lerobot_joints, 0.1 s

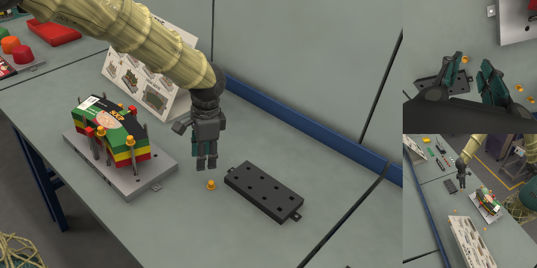R joints 145 23 4 103 -31 -45 32, 728 -362 113, -1 0 -100, 34 94 0, 43. Torso joints 605. Base. Camera 341 -927 784, 42 63 -65, 83 -55 1
{"j1.pos": 144.8, "j2.pos": 23.2, "j3.pos": 4.2, "j4.pos": 103.4, "j5.pos": -30.7, "j6.pos": -45.5, "j7.pos": 32.4, "grip.pos": 38, "t1.pos": 605.0, "forward.pos": 0.0, "left.pos": 0.0, "turn_left.pos": 0.0}

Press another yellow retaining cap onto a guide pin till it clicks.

{"j1.pos": 140.6, "j2.pos": 23.8, "j3.pos": 4.1, "j4.pos": 99.7, "j5.pos": -31.1, "j6.pos": -44.0, "j7.pos": 30.9, "grip.pos": 39, "t1.pos": 605.1, "forward.pos": 0.0, "left.pos": 0.1, "turn_left.pos": 0.0}
